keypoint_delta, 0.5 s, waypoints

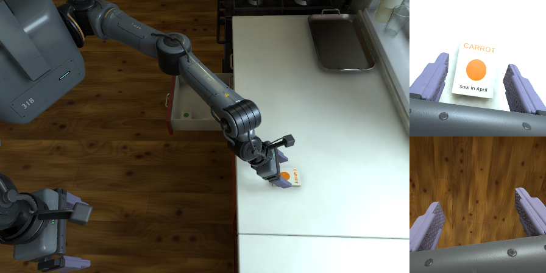R -253 513 116, 15 99 6, 23 3 -97, 94. L 209 769 353, 63 77 -2, -4 0 -100, 74. Camera 1675, -4 84 53, 100 4 0

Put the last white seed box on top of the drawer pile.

R500500500500500500500500500 L510525500500501506501501494
